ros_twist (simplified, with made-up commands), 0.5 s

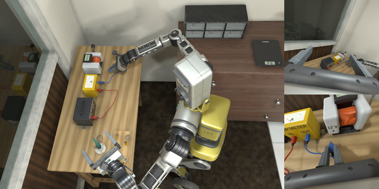R 646 -210 63, 69 31 -66, 40 -91 -1, 13. L 359 377 454, 88 -48 -7, -47 -88 10, 110. Base. Camera -36 609 1503, 25 -43 -87, -92 -37 -8

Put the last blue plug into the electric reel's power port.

right_twist: {linear: {x: 0.026, y: -0.002, z: -0.010}, angular: {x: 0.01, y: 0.00, z: -0.16}}
right_gripper: {position: 0.000}
left_twist: {linear: {x: 0.000, y: 0.000, z: 0.000}, angular: {x: 0.00, y: 0.00, z: 0.00}}
left_gripper: {position: 0.110}
cmd_vel: {linear: {x: 0.000, y: 0.000}, angular: {z: 0.000}}
